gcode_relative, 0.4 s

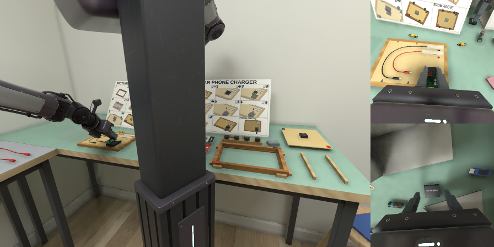R 395 -412 41, -5 -1 -100, 28 -96 -1, 63. L 404 -25 58, 37 -61 -70, -86 -52 0, 21. Base. Camera -423 214 356, 74 -60 -31, -64 -77 -4

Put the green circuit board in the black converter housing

T1 G91 G1 X0.0 Y0.0 Z-0.3
T2 G91 G1 X10.8 Y-14.7 Z-9.3 A-0.5 B0.5 C0.0 S0.0
